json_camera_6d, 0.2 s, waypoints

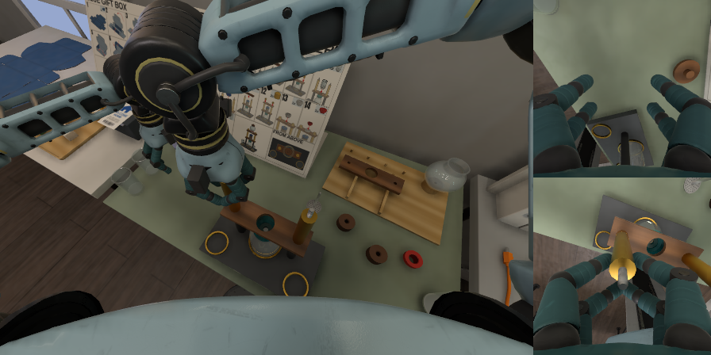R -72 24 357, 1 53 85, 99 12 -8, 18, tips 18 -16 130, 19 17 131, -19 5 126, -19 -4 126. L -239 -56 557, 0 53 85, 71 -60 37, 62, tips 19 39 131, 19 -39 131, -19 -39 131, -19 39 131. Base. Head 0 58. Camera 1335, 0 -53 -85
{"right": {"position": [-0.072, 0.024, 0.357], "rotation": [0.139, -0.841, 0.523, 0.990, 0.115, -0.078], "gripper": 0.018, "thumb": [0.018, -0.016, 0.130], "index": [0.019, 0.017, 0.131], "middle": [-0.019, 0.005, 0.126], "ring": [-0.019, -0.004, 0.126]}, "left": {"position": [-0.239, -0.056, 0.557], "rotation": [-0.707, -0.600, 0.374, 0.707, -0.602, 0.371], "gripper": 0.062, "thumb": [0.019, 0.039, 0.131], "index": [0.019, -0.039, 0.131], "middle": [-0.019, -0.039, 0.131], "ring": [-0.019, 0.039, 0.131]}, "base": [0.000, 0.000, 0.000], "head": [0.001, 1.012]}

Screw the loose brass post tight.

{"right": {"position": [-0.083, 0.019, 0.359], "rotation": [0.743, -0.566, 0.358, 0.669, 0.631, -0.392], "gripper": 0.003, "thumb": [0.018, 0.013, 0.114], "index": [0.019, -0.026, 0.101], "middle": [-0.019, -0.024, 0.104], "ring": [-0.019, 0.025, 0.104]}, "left": {"position": [-0.239, -0.056, 0.556], "rotation": [-0.707, -0.601, 0.373, 0.707, -0.602, 0.371], "gripper": 0.062, "thumb": [0.019, 0.039, 0.131], "index": [0.019, -0.040, 0.131], "middle": [-0.019, -0.039, 0.131], "ring": [-0.019, 0.039, 0.131]}, "base": [0.000, 0.000, 0.000], "head": [-0.001, 1.010]}
